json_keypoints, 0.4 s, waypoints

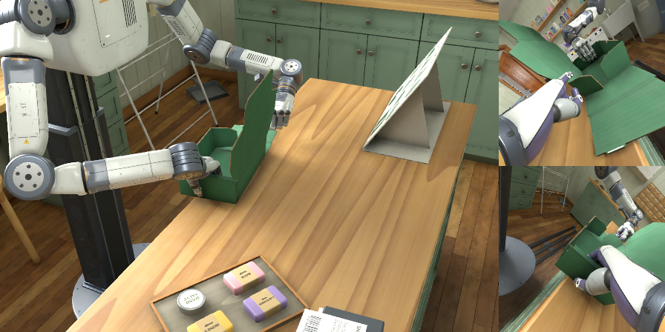R 358 -60 826, -4 15 -99, -28 95 15, 5, tips 15 38 124, 22 59 126, 4 57 125, -12 56 121, -28 55 109. L 411 270 826, 5 -40 -91, -11 91 -41, 0, tips 26 -82 89, 27 -144 97, 5 -40 64, -10 -38 58, -27 -36 54. Base. Camera 996 -985 1624, -39 74 -55, 89 45 -3
{"right": {"points": [363.0, -77.9, 944.3, 361.5, -72.0, 823.8, 354.4, -48.0, 827.8], "thumb": [15.0, 37.5, 124.0], "index": [21.7, 58.9, 125.8], "middle": [3.8, 57.0, 124.8], "ring": [-12.3, 56.3, 120.8], "little": [-27.6, 55.3, 108.6]}, "left": {"points": [404.8, 318.7, 935.4, 409.5, 279.3, 821.7, 411.7, 261.2, 829.8], "thumb": [25.9, -81.9, 88.6], "index": [26.8, -143.6, 96.5], "middle": [5.1, -39.9, 63.8], "ring": [-10.1, -37.7, 58.3], "little": [-26.8, -36.3, 54.1]}, "base": [0.0, 0.0, 0.000]}

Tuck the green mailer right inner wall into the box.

{"right": {"points": [363.6, -78.1, 944.0, 361.3, -69.5, 823.9, 355.9, -50.5, 827.0], "thumb": [15.0, 40.9, 123.0], "index": [20.8, 54.0, 123.7], "middle": [3.8, 55.9, 123.7], "ring": [-12.3, 57.1, 120.8], "little": [-27.6, 56.2, 108.6]}, "left": {"points": [400.4, 315.4, 923.8, 405.2, 276.1, 810.1, 407.5, 257.9, 818.2], "thumb": [25.9, -82.4, 88.2], "index": [26.9, -143.6, 96.5], "middle": [5.1, -39.9, 64.3], "ring": [-10.2, -37.1, 58.8], "little": [-26.9, -36.4, 54.1]}, "base": [0.0, 0.5, 0.000]}
